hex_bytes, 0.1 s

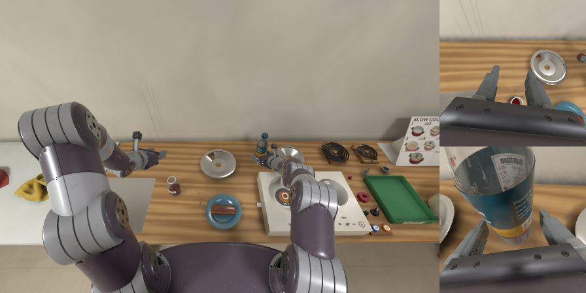R 248 840 668, -29 54 79, 94 0 34, 94. L -272 602 493, 18 63 75, 97 1 -24, 48. Base. Head 0 49. Camera 894, 0 75 66, 100 0 0

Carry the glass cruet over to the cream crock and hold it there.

7FB7EF70D7FB7C57F70148008008008008008007CF800800800800800
